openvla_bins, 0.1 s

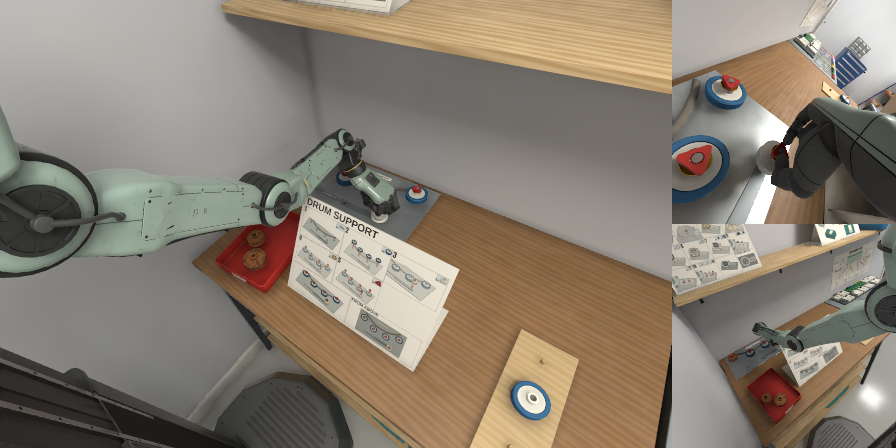R 142 -42 1063, 10 65 75, 81 39 -44, 10, tips 22 35 130, 24 74 131, 8 54 76, -13 50 68. Base. Camera 855, -10 -64 -76

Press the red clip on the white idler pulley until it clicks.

128 128 128 128 128 128 20 128 125 129 128 131 129 128 127 129 128 127 129 128 128 128
